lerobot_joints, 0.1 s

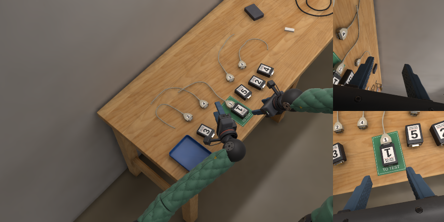R joints 10 147 -37 132 -42 11 -6, 525 -594 143, 57 1 -82, 0 -100 -1, 63. L joints 68 -9 -71 106 -2 -79 -34, 637 -438 197, 82 -55 -15, 7 -15 99, 53. Torso joints 455. Camera 199 222 1483, 39 -34 -85, -73 -67 -7
{"right_j1.pos": 10.1, "right_j2.pos": 147.4, "right_j3.pos": -37.4, "right_j4.pos": 132.2, "right_j5.pos": -42.4, "right_j6.pos": 10.8, "right_j7.pos": -5.7, "right_grip.pos": 57, "left_j1.pos": 67.7, "left_j2.pos": -9.1, "left_j3.pos": -70.7, "left_j4.pos": 106.5, "left_j5.pos": -1.9, "left_j6.pos": -79.3, "left_j7.pos": -34.3, "left_grip.pos": 48, "t1.pos": 455.3}

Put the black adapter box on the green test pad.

{"done": true}
